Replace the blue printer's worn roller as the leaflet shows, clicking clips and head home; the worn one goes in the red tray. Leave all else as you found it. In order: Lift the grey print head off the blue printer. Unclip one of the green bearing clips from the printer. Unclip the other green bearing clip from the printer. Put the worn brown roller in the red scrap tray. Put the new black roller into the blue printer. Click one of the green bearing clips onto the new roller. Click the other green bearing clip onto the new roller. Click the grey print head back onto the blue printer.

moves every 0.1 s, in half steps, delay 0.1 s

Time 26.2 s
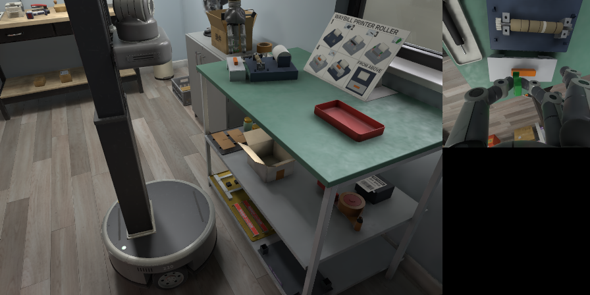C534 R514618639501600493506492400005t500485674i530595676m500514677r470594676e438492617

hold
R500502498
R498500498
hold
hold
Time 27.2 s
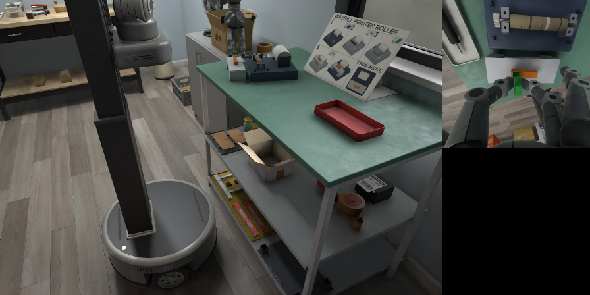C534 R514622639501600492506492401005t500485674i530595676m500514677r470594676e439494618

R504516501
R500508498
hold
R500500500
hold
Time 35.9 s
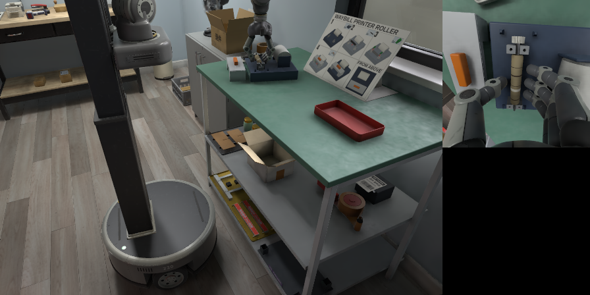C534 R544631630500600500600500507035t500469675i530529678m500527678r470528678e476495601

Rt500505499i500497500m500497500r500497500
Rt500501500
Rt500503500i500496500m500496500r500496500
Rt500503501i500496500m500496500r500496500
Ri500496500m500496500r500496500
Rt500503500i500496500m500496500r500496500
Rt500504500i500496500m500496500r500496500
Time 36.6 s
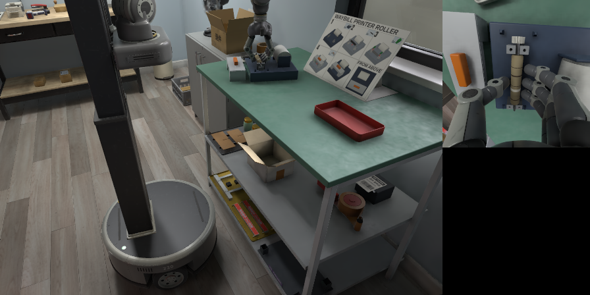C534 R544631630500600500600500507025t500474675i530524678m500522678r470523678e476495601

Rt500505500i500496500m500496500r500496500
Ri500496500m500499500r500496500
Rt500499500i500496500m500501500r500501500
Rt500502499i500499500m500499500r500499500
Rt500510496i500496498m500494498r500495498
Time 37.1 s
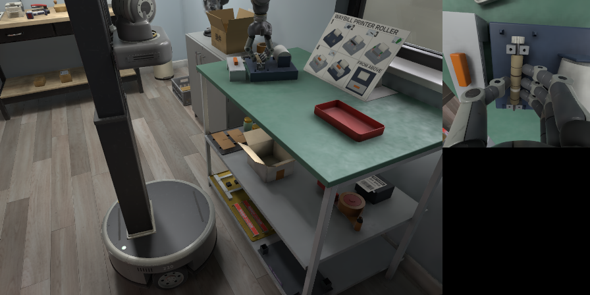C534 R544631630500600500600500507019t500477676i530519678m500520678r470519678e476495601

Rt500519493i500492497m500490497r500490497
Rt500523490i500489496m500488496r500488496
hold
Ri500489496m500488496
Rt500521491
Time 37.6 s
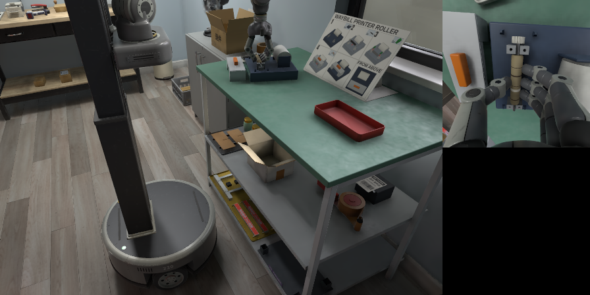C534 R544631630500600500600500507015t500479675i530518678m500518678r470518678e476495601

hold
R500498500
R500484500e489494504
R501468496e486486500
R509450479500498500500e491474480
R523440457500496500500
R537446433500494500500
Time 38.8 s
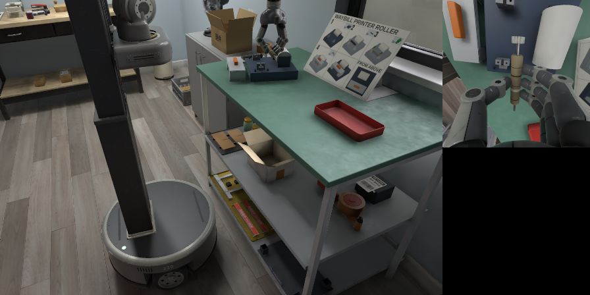C534 R556613606500600500599500514015t500479675i530518677m500518678r470518678e479486587

R551492409500492500500
R551498407500492500500
R549504408500492500500
R549508410498492500500
R551514411498492500500
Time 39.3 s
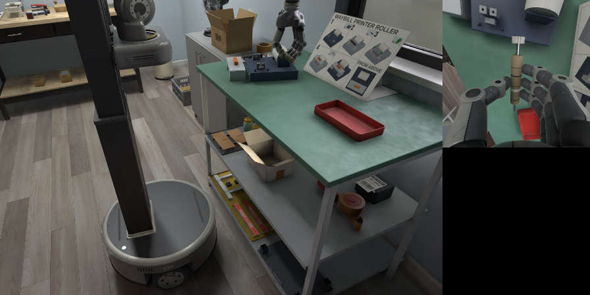C534 R570611581500600500598500522015t500479675i530518677m500518678r470518678e488488575

R551518409500492498500
R549522408500494498500e541532460
R549522410500494500500e542538462
R548522412500492500500e541540456
R549524410500492498500
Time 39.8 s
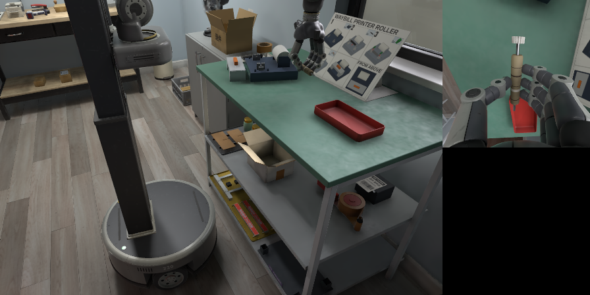C534 R584617556499600500596501529015t500479675i530518677m500518678r470518678e500497563

R549524408500492498500
R549524410500494498500
R548524412500494498500
R548526412500492498500
R549526410498492498500
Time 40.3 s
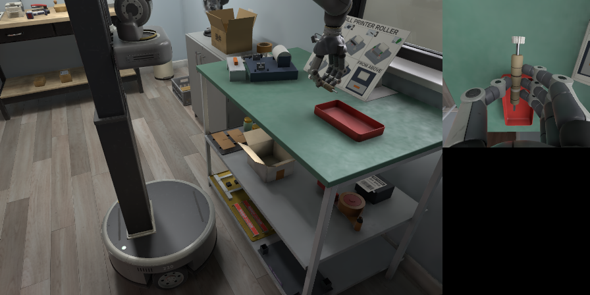C534 R598624531499600500593500536015t500479675i530518677m500518678r470518678e511511548

R548526412498492498500
R543524422500494498500
R535522435500496498500
R523524459500496498500
R511524483
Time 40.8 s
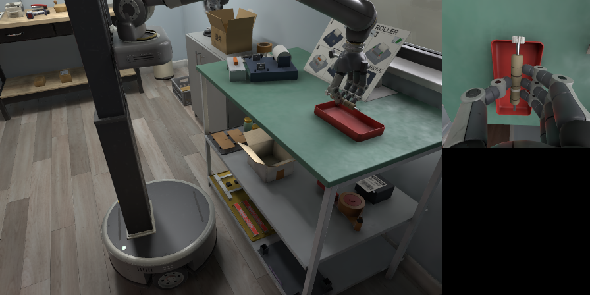C534 R610631508500600500591500542015t500479675i530518677m500518678r470518678e518533532

R502514498
R500502500
R500498500
hold
hold
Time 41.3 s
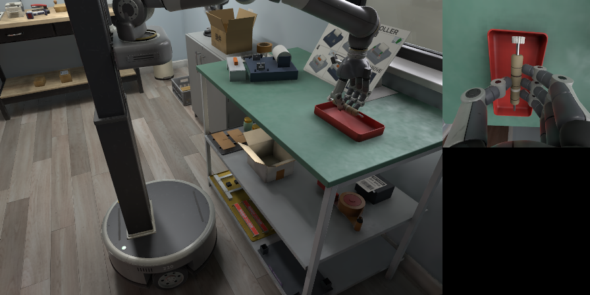C534 R611634506500600500590500543015t500479675i530518677m500518678r470518678e519538530

hold
hold
R500516498500502500500r500488495
R499534496
R499540496500502502500
R498536498
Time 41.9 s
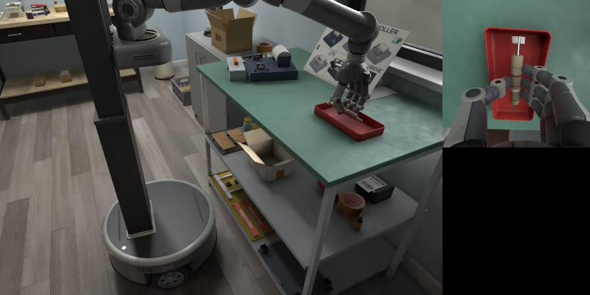C534 R611639506500600500591500542015t500479675i530518677m500518678r470518678e519541530

R498526500
R500518500500500498500
hold
hold
hold
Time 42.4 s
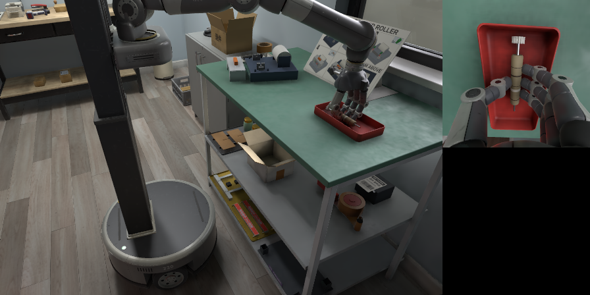C534 R611644506500600500591500541015t500479675i530518677m500518678r470518677e520546529

hold
R500500500t500516494i500492497m500491497r500491497
Rt500505498i500497499m500497499r500497499
Rt500499500i500501500m500501500r500501500
Rt500498500i500502500m500502500r500502500
Rt500497500i500504500m500504500r500503500
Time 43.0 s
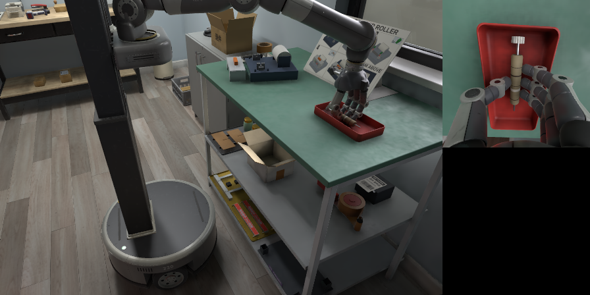C534 R611645506500600500591500541018t500477676i530519678m500519678r470519678e520546529

Rt500496500i500504500m500504500r500504500
Rt500495500i500506500m500506500r500506500
hold
hold
Rr500502500
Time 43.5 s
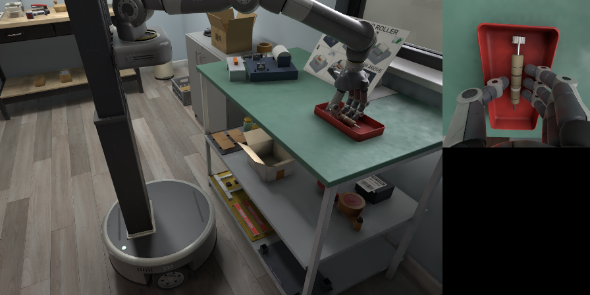C534 R611644506500600500591500541030t500472676i530525678m500525678r470525678e520546529

Rm500501500
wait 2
R498468502
R494438509500502500500
R481438531500508500500
R465460553500516502500
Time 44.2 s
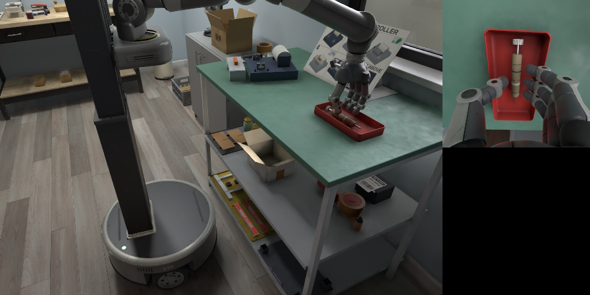C534 R610636507501600500592499540031t500472676i530526678m500526678r470526678e519539530

R457470568500520502500
R449472579500522502500e473414569
R446472585500524502500
R446472589500524502500
R448474589500524502500
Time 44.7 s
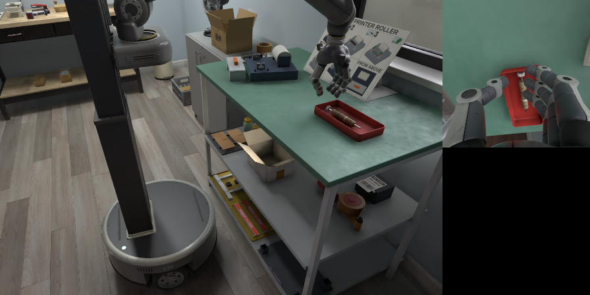C534 R597628528500600500598500520031t500472676i530526678m500526678r470526678e513514546

R449474589500524502500
R451474592500524502500
R453476594500524502500
R455478594500524502500
R455478594500524502500
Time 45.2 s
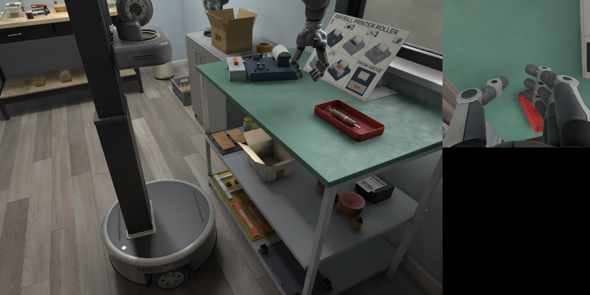C534 R583621553500600500600500496031t500472676i530526678m500526678r470526678e502499563

R457478594500524500500
R459480595500524500500e458480560
R458482597500524502500
R460482599500524502500
R462482597500524502500
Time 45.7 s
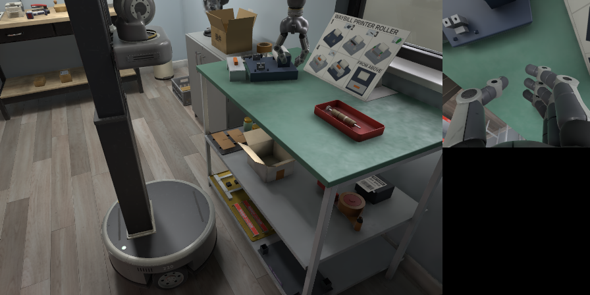C534 R571615580500600500596500473031t500472676i530526678m500526678r470526678e490492579

R462482597500524500500
R462482597500524500500
R462482599502524500500
R462486599502524500500
R464492598500524502500
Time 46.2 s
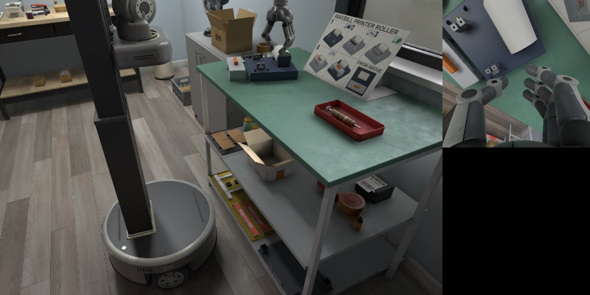C534 R561610608501600500587500450031t500472676i530526678m500526678r470526678e478489592

R466498600500526502500
R468504602500526500500e467524554
R468510600500526500500
R470516601500524500500
R474522601502524500500
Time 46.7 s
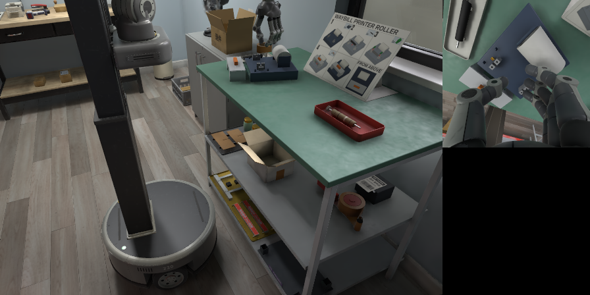C534 R551611636500600500572500430031t500472676i530526678m500526678r470526678e469495606

R476528600502526500500
R479532598500526500500
R479538596500526498500
R481544594502524498500
R483548593502524500500
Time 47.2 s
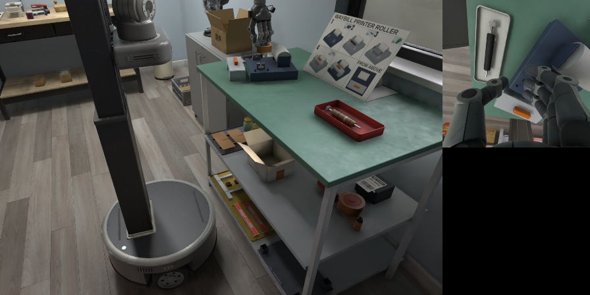C534 R545620664500600499552499415031t500472676i530526678m500526678r470526678e466509619

R486548587502524500500
R488544577502520498500
R491538557502514498500
R495532530502508498500
R500524510
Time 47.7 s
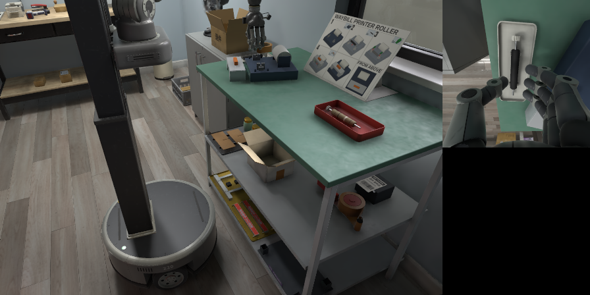C534 R541631683500600499536499407031t500472676i530526678m500526678r470526678e467530627

hold
hold
hold
hold
hold
R500518498
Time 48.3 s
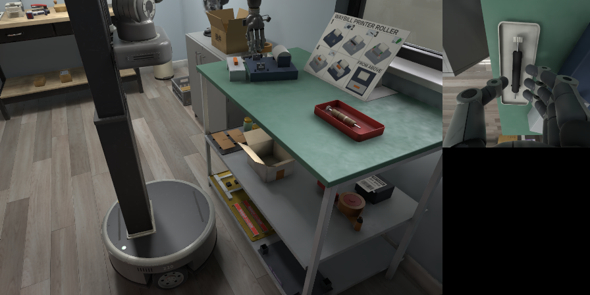C534 R541634685500600500535500406031t500472676i530526678m500526678r470526678e468532627

R500534498
R500540498
R500534500
R500526498
R500516500
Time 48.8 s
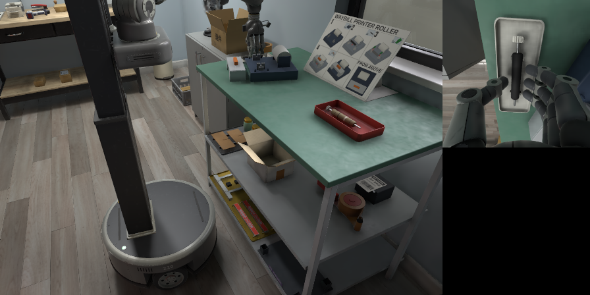C534 R541642684500600500535500406031t500472676i530526678m500526678r470526678e469537628

R500510500
hold
hold
hold
Rt500504500i500496500m500495500r500496500
hold
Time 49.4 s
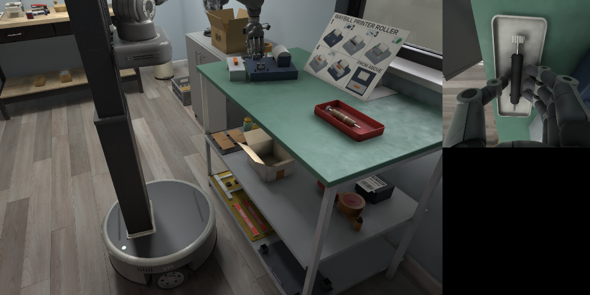C534 R541645684500600500535500406031t500472676i530526678m500526678r470526678e469538628

Rt500504500r500496500
Rt500504500i500496500m500495500r500496500
Rt500504500i500496500m500495500r500496500
Rt500504500i500496500m500495500r500496500
Rt500504500i500496500m500499500r500496500
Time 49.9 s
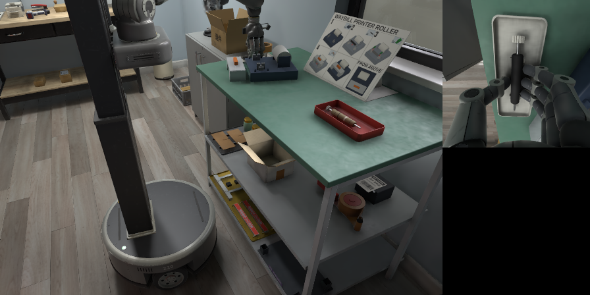C534 R541645684500600500535500406020t500477676i530521678m500520678r470521678e469538628

Rt500499500i500499500r500495500
Rt500504499i500499500m500497499r500498500
Rt500512495i500494498m500492497r500495498
Rt500521491i500490496m500488496r500491496
Rt500523490i500489495m500487495r500489495
Ri500489496
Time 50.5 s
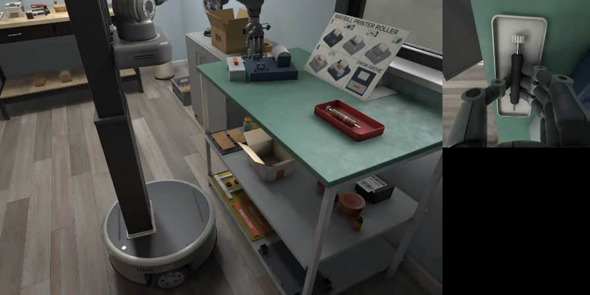C534 R541645684500600500535500406015t500479675i530518678m500518678r470518678e469538628

Rt500521491r500489496
hold
Ri500489496
hold
R500490500
R500478500
R499462494500496500500
R501446482500486502500
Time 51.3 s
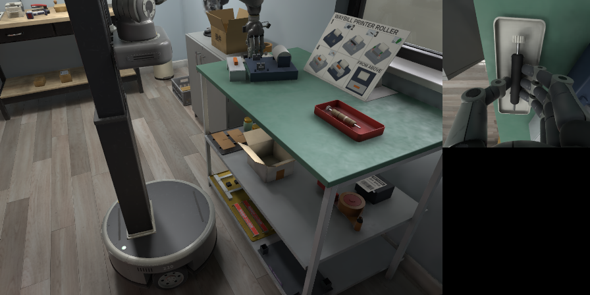C534 R541642684500600500536500407015t500480675i530518677m500518678r470518678e469537628

R502442472500476500500
R502450462500468500500e489444490
R500458460498466500500
R503462458498466500500
R501464456500464502500
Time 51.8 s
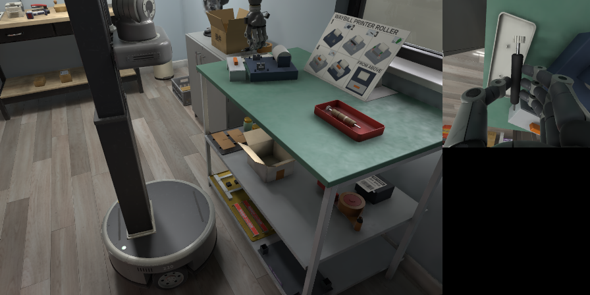C534 R542628675501600500559500419015t500480675i530518677m500518678r470518678e466522625

R501466454500464502500
R502470452498466500500
R502476450498466500500
R502480448500466502500
R505484444500466500500
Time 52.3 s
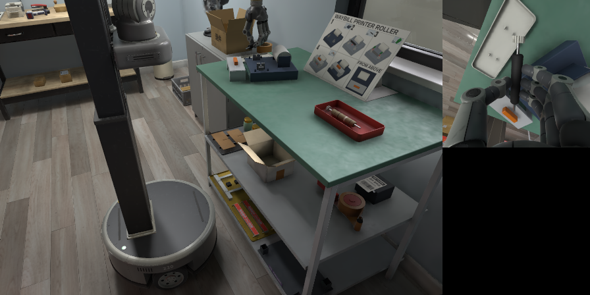C534 R542620662500600500583500444015t500480675i530518677m500518678r470518678e466508618

R503490440500466500500
R501494441498466502500
R501496441498466502500
R503498442500466500500
R501500439500466500500
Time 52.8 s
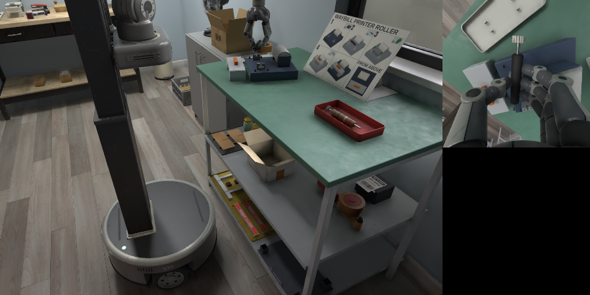C534 R543618646500600500597500474015t500480675i530518677m500518678r470518678e468497609

R501504439500466500500
R502506446500468502500
R504508452498472502500
R502512464498480500500
R499520484500490500500
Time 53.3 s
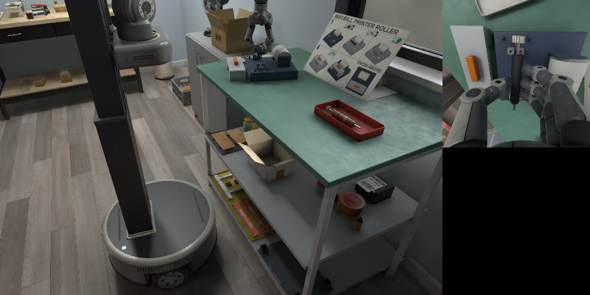C534 R544620631500600500600500504015t500480675i530518677m500518678r470518678e472491600

R501518496
R500510498
hold
hold
hold
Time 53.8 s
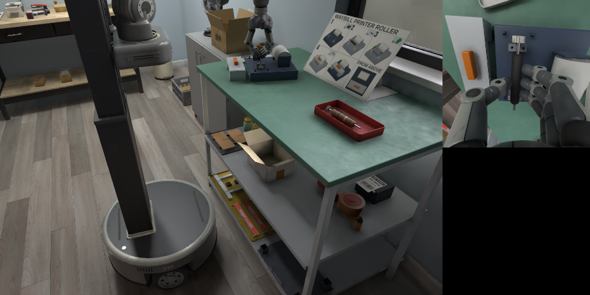C534 R544623630500600500600500507015t500480675i530518677m500518678r470518678e473492600

hold
R500514500e500508510
R498528498
R500530500
R500520500
